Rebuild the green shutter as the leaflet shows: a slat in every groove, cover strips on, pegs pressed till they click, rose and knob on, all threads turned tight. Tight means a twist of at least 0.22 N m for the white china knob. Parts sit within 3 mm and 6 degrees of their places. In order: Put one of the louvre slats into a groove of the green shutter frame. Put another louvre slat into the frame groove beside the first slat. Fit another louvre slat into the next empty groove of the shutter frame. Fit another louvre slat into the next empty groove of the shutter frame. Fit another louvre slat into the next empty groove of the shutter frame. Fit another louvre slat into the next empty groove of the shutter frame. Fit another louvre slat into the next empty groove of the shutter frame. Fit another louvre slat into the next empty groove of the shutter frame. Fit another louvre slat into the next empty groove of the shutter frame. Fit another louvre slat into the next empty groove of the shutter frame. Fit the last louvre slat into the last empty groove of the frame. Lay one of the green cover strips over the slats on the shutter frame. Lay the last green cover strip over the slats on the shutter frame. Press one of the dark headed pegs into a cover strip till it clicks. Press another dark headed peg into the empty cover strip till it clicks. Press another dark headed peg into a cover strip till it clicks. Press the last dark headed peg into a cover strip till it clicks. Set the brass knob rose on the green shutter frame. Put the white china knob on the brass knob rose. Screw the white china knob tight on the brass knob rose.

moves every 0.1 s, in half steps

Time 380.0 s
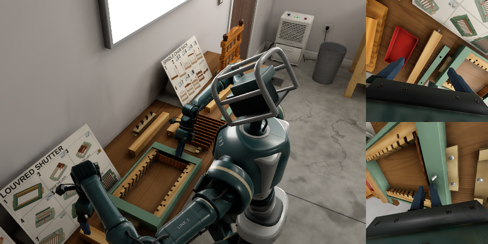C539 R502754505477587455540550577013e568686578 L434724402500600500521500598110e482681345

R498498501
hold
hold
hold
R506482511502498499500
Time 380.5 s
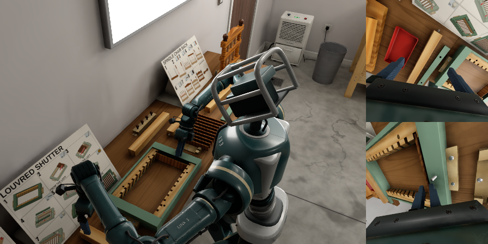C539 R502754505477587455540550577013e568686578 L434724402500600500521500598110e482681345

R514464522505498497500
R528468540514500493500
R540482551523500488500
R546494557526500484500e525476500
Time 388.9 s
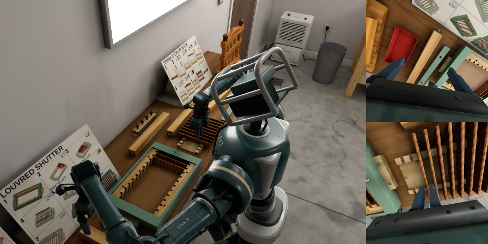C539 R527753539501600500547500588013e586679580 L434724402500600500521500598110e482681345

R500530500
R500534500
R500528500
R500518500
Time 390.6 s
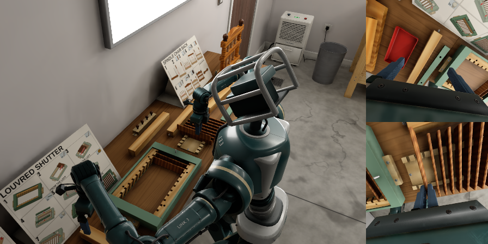C539 R525745537499600497547503588006e587677580 L434724402500600500521500598110e482681345

R453452436480500510500e464478496
R444478423475500513500e450490495
R439494414472500515500e446500496
R437502413471500518500e445504495
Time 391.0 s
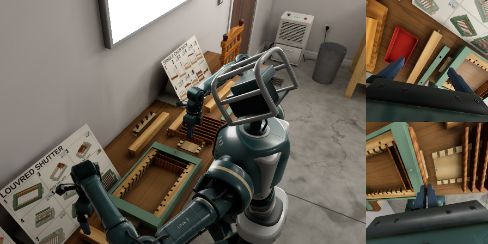C539 R515741522492598482546520587006e577674579 L434724402500600500521500598110e482681345

R437504413473500517500
R437506413473500517500
R440510416473500517500
R450526429479500516500
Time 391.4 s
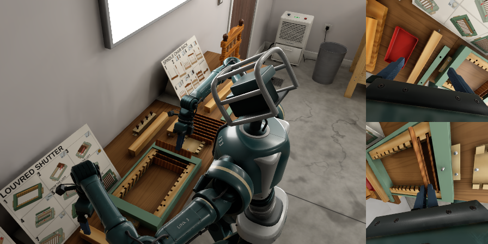C539 R501742501480590461541544580006e564677576 L434724402500600500521500598110e482681345

R462542448487502514500e456524489
R476548467494504510500e464520487
R489542483
R496524493
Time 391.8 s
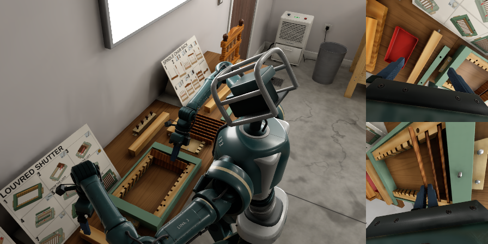C539 R496751495474587458540550577006e556682574 L434724402500600500521500598110e482682345

R499508498501500502500
hold
hold
R499508498
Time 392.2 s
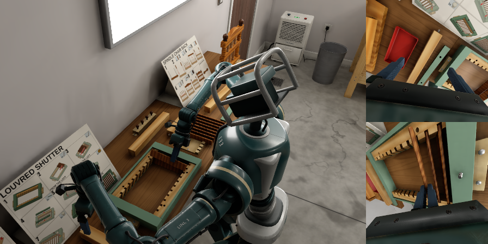C539 R496752494473587458540550577006e555683574 L434724402500600500521500598110e482682345

R498514492
R499518489
R499518489499500498500
R494522489498498496500
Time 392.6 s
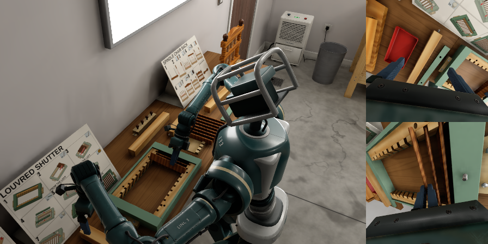C539 R496756492474587457540550577006e553684573 L434724402500600500521500598110e482682345

R491526487497496495500
R490530485
R491528487499498498500
R496518493
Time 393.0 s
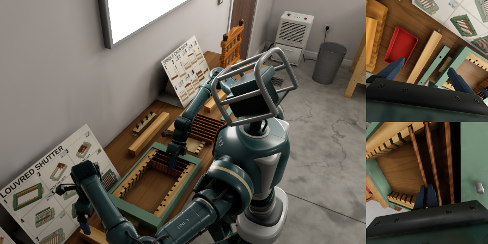C539 R494762489477587456540550577006e548688571 L434724402500600500521500598110e482682345

R499506498
hold
hold
R500500500500500500510
R500500500500500500507
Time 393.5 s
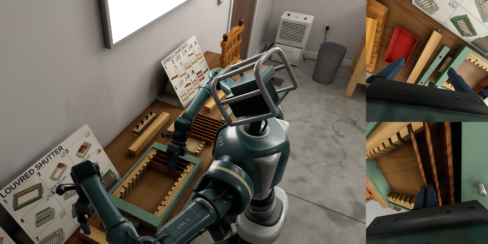C539 R494762489477587456540550577010e548689570 L434724402500600500521500598110e482682345

hold
hold
R502488504
R506468512
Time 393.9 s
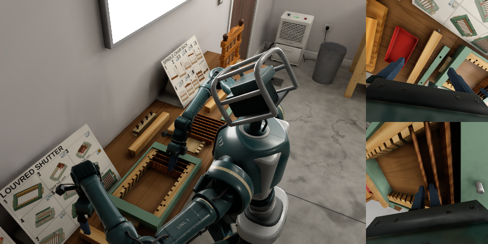C539 R494760490477587456540550577013e548688571 L434724402500600500521500598110e482682345

R513448525502500499500e530464514
R520434535504500498500
R534444552509500495500
R549472572516500492500
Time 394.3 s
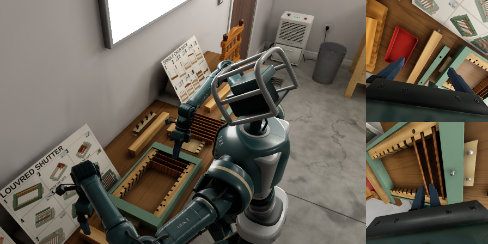C539 R499749497479589459541546579013e558681575 L434724402500600500521500598110e482681345

R557492583521500489500
R559500587522500486500e566482515
R561502587524500485500
R562502589524500485500
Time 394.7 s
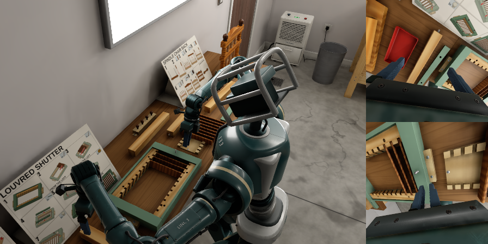C539 R513748518488596476544527585013e573677579 L434724402500600500521500598110e482681345

R562502592526500484500
R560502588527500486500
R558504585525500487500e559500501
R555508580520500487500e553502497
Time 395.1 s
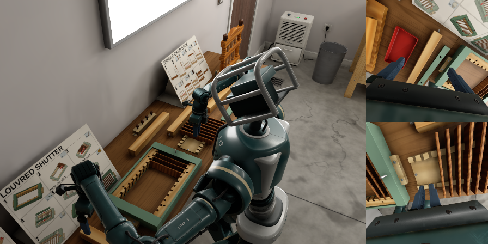C539 R525748537497600493546507588013e587678580 L434724402500600500521500598110e482681345

R543518561517500489500
R524530537512500494500
R511530517
hold
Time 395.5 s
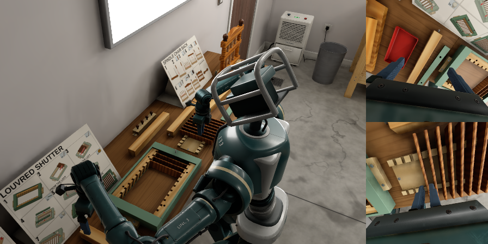C539 R530753544501600500546500589013e593680580 L434724402500600500521500598110e482681345

hold
hold
R500516500
R500532500
